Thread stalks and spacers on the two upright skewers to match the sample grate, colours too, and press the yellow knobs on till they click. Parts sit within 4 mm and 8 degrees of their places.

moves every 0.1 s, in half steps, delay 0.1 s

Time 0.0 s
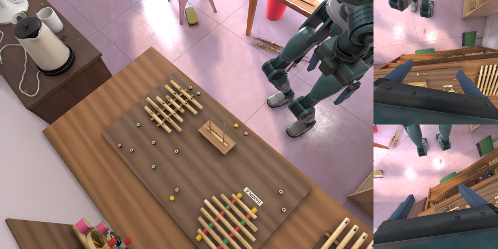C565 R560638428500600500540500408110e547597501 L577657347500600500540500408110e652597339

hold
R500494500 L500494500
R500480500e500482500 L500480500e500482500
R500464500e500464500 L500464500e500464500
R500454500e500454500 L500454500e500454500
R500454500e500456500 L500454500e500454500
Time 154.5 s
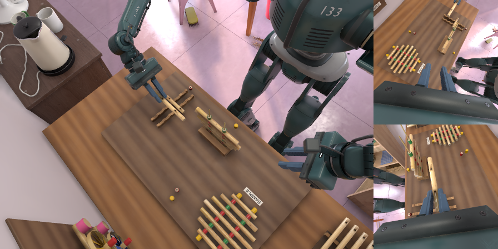C565 R461681357546572449427499432013e461635456 L541653294448581528548501588025e642627284

R572430480
R576438474498498498500
R583454468
R587476467
R589492469
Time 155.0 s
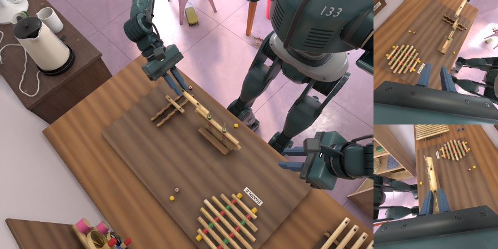C565 R481664351547572449427499432013e461628455 L541653294448581528548501588025e642627284

R578508476498500498500e496492474
R562518483e498492478
R537522491e499498486
R518518497e499504492 Le498496502
R506508500e500502496
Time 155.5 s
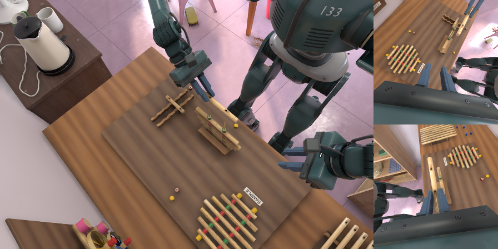C565 R500666346547572449427499431013e460626448 L541653294448581528548501588025e642628284

Re500500498
hold
hold
hold
hold
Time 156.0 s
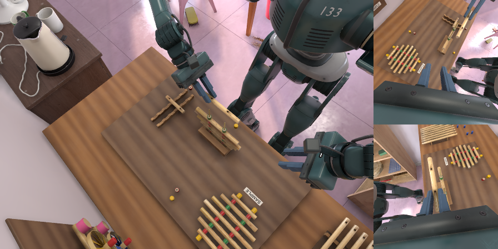C565 R500667346547572449427499431013e460626448 L541653294448581528548501588025e642626284

hold
R495500490
R492500479
R490502473
R490502473
R493508481
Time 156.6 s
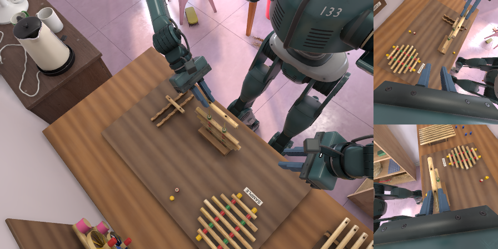C565 R499667341548572449427499431013e459626445 L541653294448581528548501588025e643626284

R497516492
R498516498
R498512500
R500506500
hold
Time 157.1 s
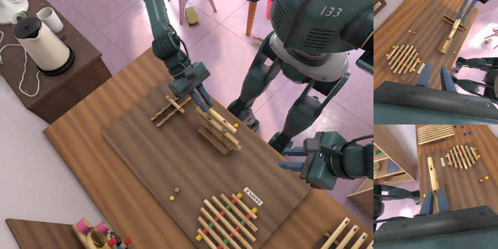C565 R498670340547571449427499431013e459628442 L541653294448581528548501588025e642626284

hold
hold
R500514500
R500528500
R500544500
R500550500
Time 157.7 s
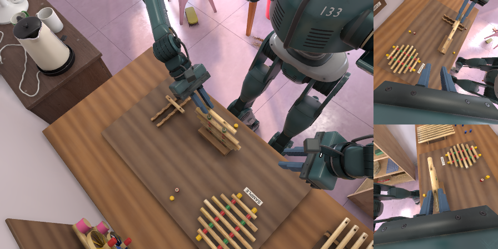C565 R498673340548571449427499431013e459629442 L541653294448581528548501588025e643626284

R500540500
R500524500
R500512500
R500504500
hold
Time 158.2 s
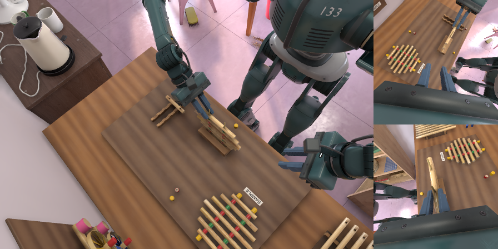C565 R498682339547571449427499432013e459633442 L541653294448581528548501588025e642626284

hold
R500500500500500500512
hold
hold
hold
R498494504
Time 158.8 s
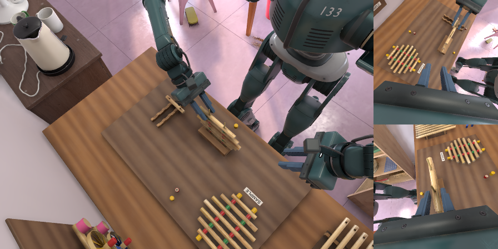C565 R498682339547571449427499432025e459633442 L541653294448581528548501588025e642626284

R493484509500498500500
R484472523502490502500
R474462544502480502500
R465460559502472502500
R463470565504468504500
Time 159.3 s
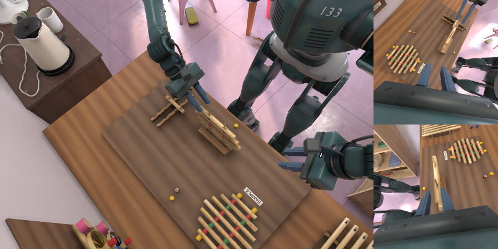C565 R494675346551572454434499425025e459632446 L541653294448581528548501588025e643626284

R465480567504464504500e504492522
R467490566504464504500e503494518
R469500564504464506500e503496514
R471510562504464506500e503498514
R473520560504464506500
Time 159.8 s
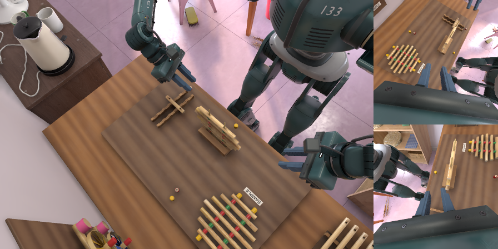C565 R484672364559576474462499408025e460631453 L541653294448581528548501588025e643626284

R475530556503464508500
R480546551503464510500
R484558547501466510500
R489566541501466510500
R493570536501466512500
